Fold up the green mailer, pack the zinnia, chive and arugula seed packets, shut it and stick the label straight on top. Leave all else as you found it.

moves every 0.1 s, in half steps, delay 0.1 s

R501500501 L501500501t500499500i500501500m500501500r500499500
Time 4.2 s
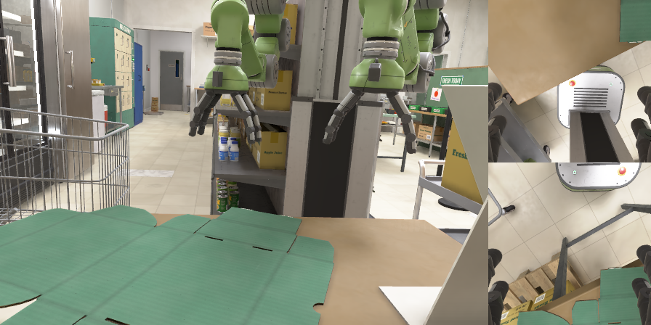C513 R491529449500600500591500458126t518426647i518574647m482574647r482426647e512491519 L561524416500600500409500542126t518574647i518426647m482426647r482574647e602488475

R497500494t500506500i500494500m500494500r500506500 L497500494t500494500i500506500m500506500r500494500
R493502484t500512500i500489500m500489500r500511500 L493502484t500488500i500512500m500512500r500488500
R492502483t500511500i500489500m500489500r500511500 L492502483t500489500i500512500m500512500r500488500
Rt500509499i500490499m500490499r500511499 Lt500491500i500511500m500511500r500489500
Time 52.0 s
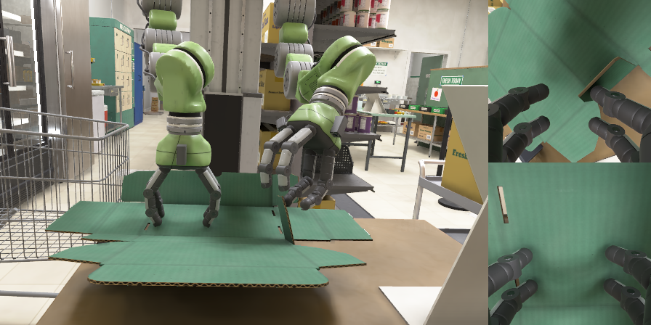C513 R477560399500600499600500507070t518457646i518543647m482543646r482458647e454497474 L521539379459578452565562544039t518527647i518472647m482472647r482528647e539497485

Ri500501500r500492500 L576498580501504504500t501500500
L567506580503506506500
Ri500502500 L562514579504510507500t500501500
Rr500493500 L557518581504512507500
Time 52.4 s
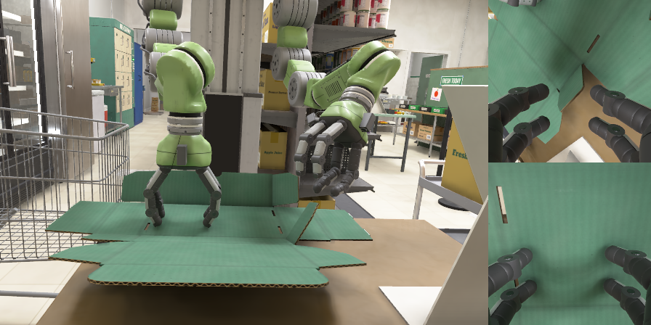C513 R477560399500600499600500507070t518457646i518542647m482543646r482457647e454497474 L538539398455577454564563543039t519527647i518472647m482472647r482528647e545503500

L555522581505514509500
L555524581505514509500
L555530578505512509500
L552538575504512507500
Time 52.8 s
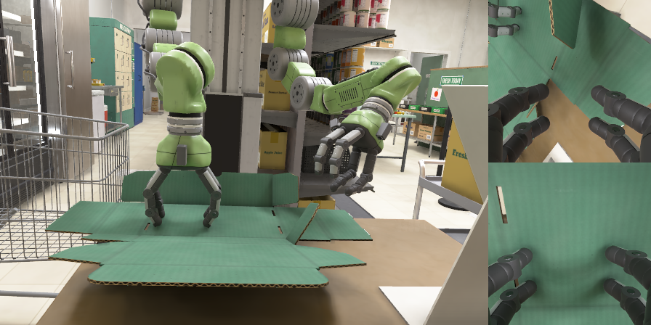C513 R477560399501600499600500507070t518457646i518543647m482543646r482457646e454497474 L549543415447575460564566539040t518528647i518472647m482472647r482528647e549505509

L548548573504512507500
L542552568504510507500
Ri500503500 L526534545504506504500
hold
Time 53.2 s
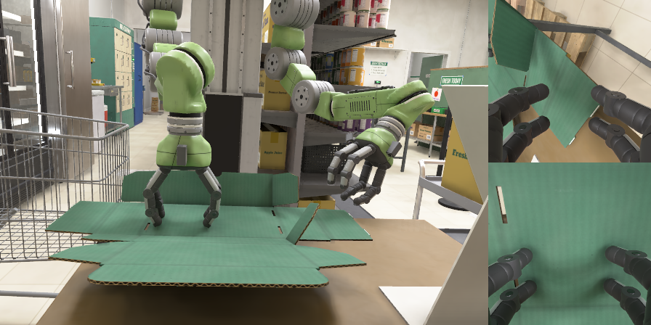C513 R477560399500600499600500507070t518457646i518542646m482543646r482457646e454497474 L557552428441573465563569536040t518528647i518472647m482472647r482528647e551507514

L499500501
Ri500503501
hold
hold
L499500499
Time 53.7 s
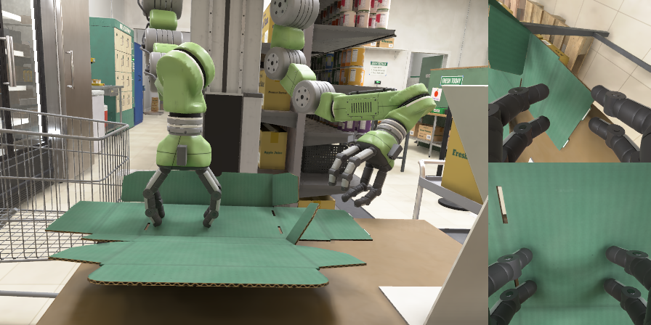C513 R477560399500600499600500507070t518457646i518543646m482543646r482457646e454497474 L557552428441573466563568536040t518528647i518472647m482472647r482528647e551507513

L497500497
hold
hold
hold
Ri500503502 L494532500
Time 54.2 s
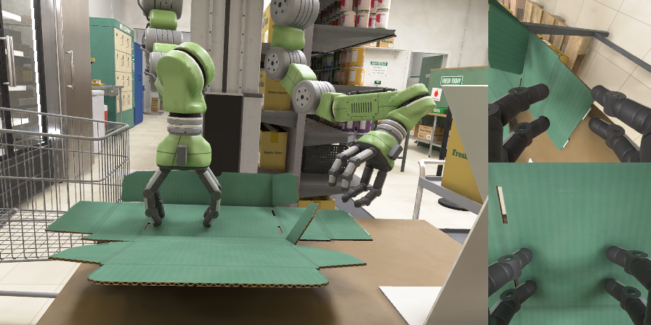C513 R477560399500600499600500507070t518457646i518543646m482543646r482457646e454497474 L557553428441573466563568536040t518528647i518472647m482472647r482528647e552507513

L487560498
L465548498
Rr500493501 L448512497500502500500
L455468499499506499500
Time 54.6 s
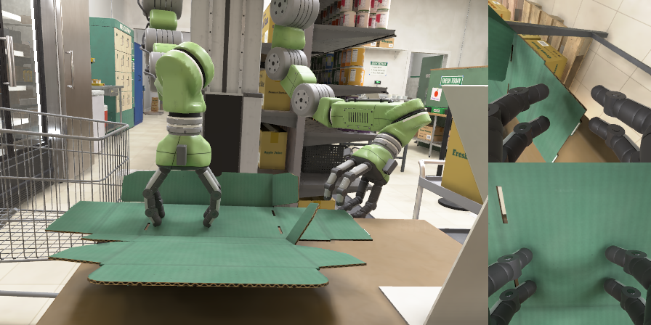C513 R477560399501600499600499507070t518457646i518542647m482543646r482456646e453497474 L553561427441573466563568536040t518528647i518472647m482472647r482528647e549510514

L473434501500510497500
L477416499501516499500
L469414499501518499500
L455418496503520497500
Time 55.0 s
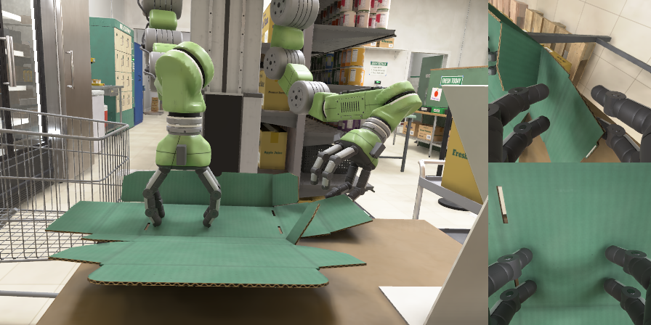C513 R477560399501600499600499507070t518457646i518543647m482543646r482457647e454497474 L546548427439574472567567531040t518528647i518472647m482472647r482529647e548505513

Ri500504500e500504503 L442422494503520497500r500497500e494474476
Rr500494501 L431430486501522499500
L423442480500522497500r500496499
Ri500504500 L416462481500522497500
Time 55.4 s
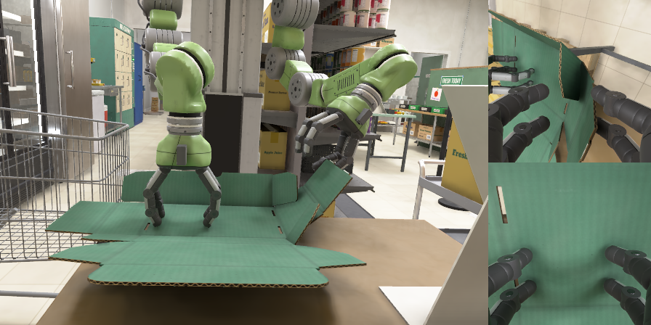C513 R477560399500600499600500507070t518457646i518543647m482543646r482457647e454497474 L534533426437576481573565522040t518528647i518472647m482472647r482530647e546500507

L410478484500520497500r500496499
L406490485501520499500
Ri500504501 L414492488500520497500r500497500
L473484495500514497500
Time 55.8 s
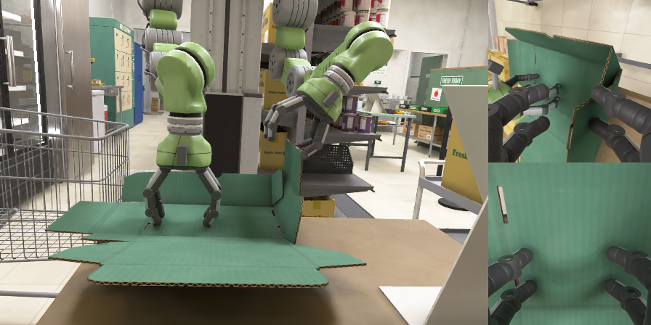C513 R477560399500600499600500507071t518457646i518543646m482543646r482457647e454497474 L516528423437577491577563511040t518528647i518472647m482472647r482528646e541497501

Rr500493500 L540470501
L569450503
L564442503
L543446493r500499500
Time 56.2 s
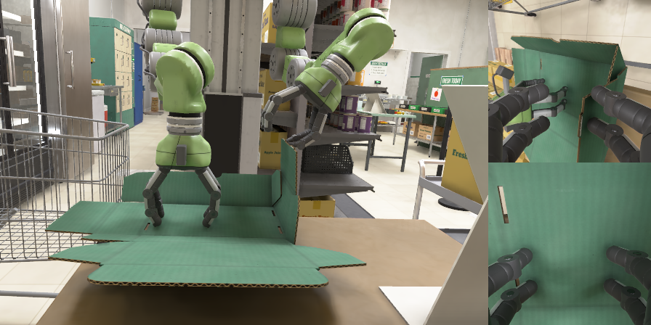C513 R476560399500600499600500507071t518457646i518543646m482543646r482457647e454497474 L523521423438578493577563507040t518528647i518472647m482472647r482527646e545490499

L519462479500500497500t500501500i500499500m500499500r500501500
L486492456502502490500r500503500
L459522437502502482500t500502500i500497500m500498500r500505500
L444540429502502476500t500502500m500498500
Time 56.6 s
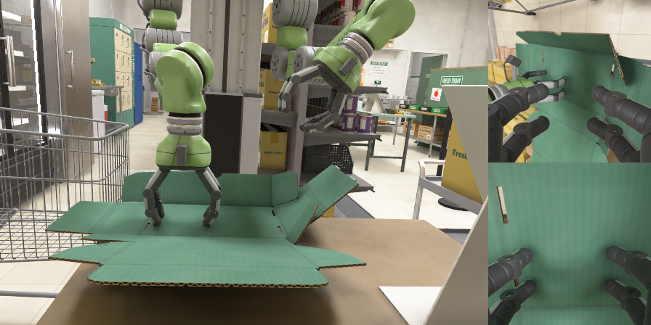C513 R477560399501600499600500507070t518457646i518543646m482543646r482457646e454497474 L525516417441580495580559507041t518529647i518471647m482471647r482528646e544486490

L442550433501502475500t500502500m500497500r500503500
L450560451501502475500t500502500i500498500r500502500
L460570469499500479500t500502500i500498500m500498500r500502500
L467580482499500482500
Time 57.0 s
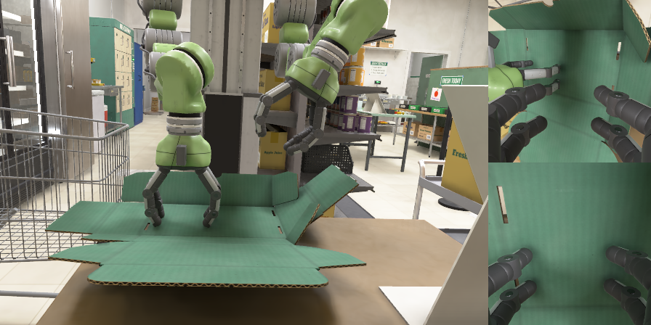C513 R476560399501600499600499507071t518457646i518543646m482543646r482457646e454497474 L516525405453588498588547507046t518531647i518469647m482469647r482531646e539486482

Rr500493501 L471588487499502482500m500499500
L478586491499502487500
L485578495499500493500
Ri500503501 L493568498499498496500
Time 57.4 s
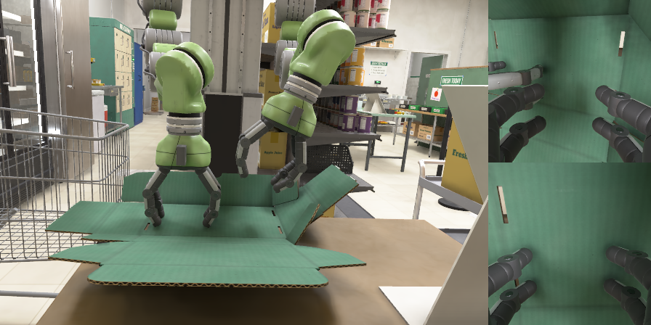C513 R476560399501600499600499507071t518457646i518543646m482543646r482457646e454497474 L510542402464593499593536505048t518532647i518468647m482468647r482532646e534491479

R496512507t500502500i500500501m500498500r500498501 L494556500
R496490507t500504500i500494500m500494500r500505500 L496548501
R494466508t500509499i500487499m500487499r500513499 L497540500
R494442506t500514498i500479496m500480497r500522496 L499522501
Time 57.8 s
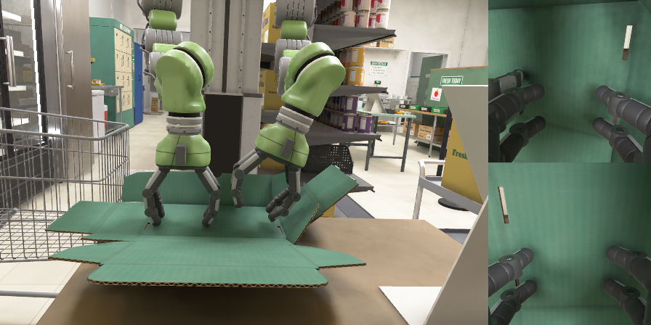C513 R476559400500600500600500507068t518458647i518543647m482541646r482457647e453497474 L509555402465594498594535506049t518532647i518468647m482468647r482532646e533495480

R493436507t500514498i500481497m500481497r500520497
R490440510500502500500t500496501i500506501m500506501r500494501
R486442511500506497500t500494502i500510503m500510503r500490503 L498502504499500499500t500504500i500497500m500497500r500503500
R478444515500514494500t500493501i500512502m500512502r500488502 L494504503500500492500t500505500
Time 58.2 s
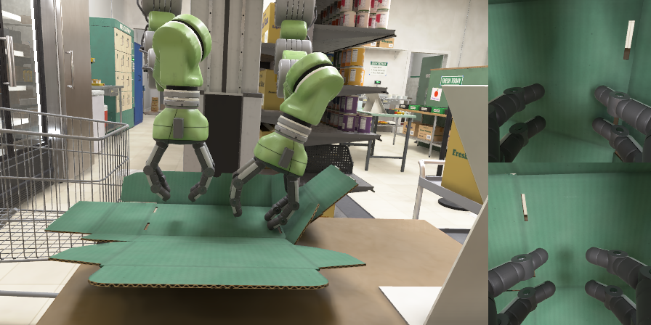C513 R474546401501600499600500506045t518468646i518528646m482528645r482472646e452493476 L509557401466594498594534506048t518531646i518468647m482468647r482532646e533496480

R471442522499520493500t500499500i500503500m500503500r500497500 L491508503502500482500
R464444529497526489500m500501500r500499500 L489512503502500476500t501509501i500496500m500496500r500506500
R458450534498532486500t500502500i500498500m500498500r500502500 L489514503501500475500t501508501i500498500m500498500r500505501
R458462537498534486500t500504499i500494499m500494499r500506499 L490516504502500476500t501512501i500495500m500495500r500509501
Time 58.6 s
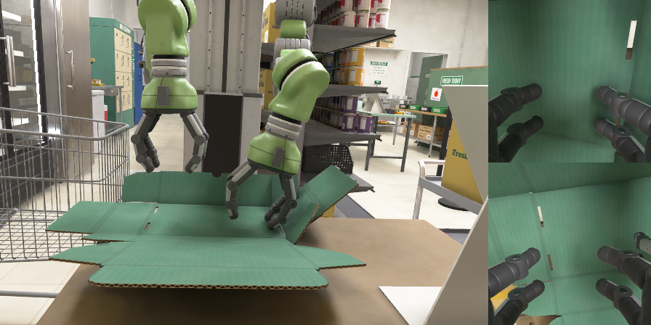C513 R468534406507600496599493490054t518465646i518535646m482535646r482465647e447492482 L507558401478598499597522506055t519535646i518464647m482464647r482535646e528494479

R459474539498532486500t500502500i500498500m500498500r500502500 L493518504502500476500t500509501i500498500m500498500r500507501
R462488539499530487500t500502500i500496500m500496500r500504500 L493520504502500476500t500513500i500494500m500494500r500511500
R465500542500528489500t500507499i500490498m500490498r500510498 L494522506502500479500t500512500r500511501
R466510546499526490500t500500501i500499500m500499500r500501500 L498518504502500487500t500511500r500511501
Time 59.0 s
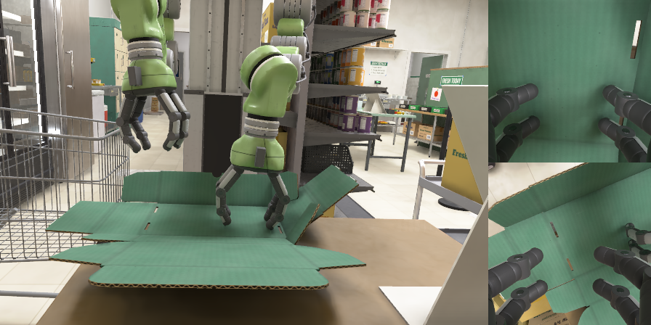C513 R460529414516598491593482468047t518468646i518531646m482531646r482469646e441494492 L505560401496600499600504506067t519543646i518460647m482460647r482540646e522492477

R466516549497526489500t500505500i500493499m500493499r500507499 Lr500510501
R468524553497526489500t500500501i500503501m500503501r500497501 Lt500496500
R466532557499526490500t500502500i500501501m500501501r500499501 Lt500493500m500498500r500508500
R466542560499526490500 Lt500493500i500497500
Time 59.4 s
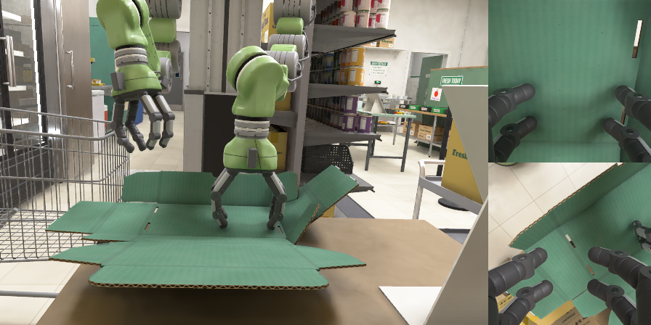C513 R453533424522597486584474452039t518472646i518526646m482526646r482474646e437500507 L505560401500600499600500506074t519549646i518458646m482459646r482543646e521492476

R467546559499524490500 Li500497501m500497500r500508501
R481530538499514493500
R494512514 Lm500497501
R501502501 Li500496501r500507501
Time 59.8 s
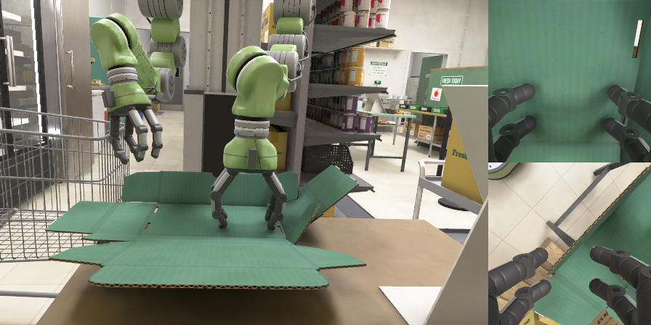C513 R447540434525595481574468441040t518472646i518528647m482528646r482472647e436504518 L505560401500600499600500506069t519544646i518459646m482456646r482544646e521492476

R503500500501500501500 Lm500501500
hold
Li500495501
hold
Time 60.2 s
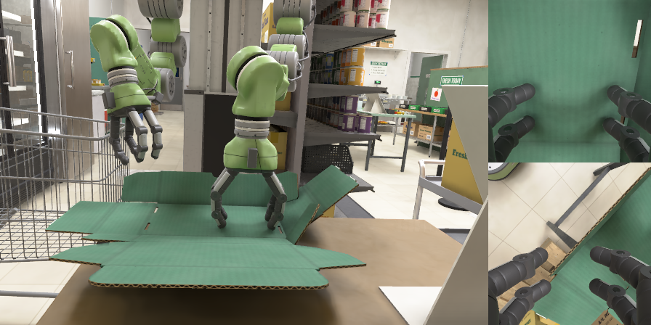C513 R447541434525595482575469441040t518472646i518528647m482528646r482472647e436504518 L505560401500600499600500506069t519544646i518458646m482457646r482544647e521492476

Lr500506501
R501500499
Li500494501
R501500499
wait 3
R504536496 Li500493500
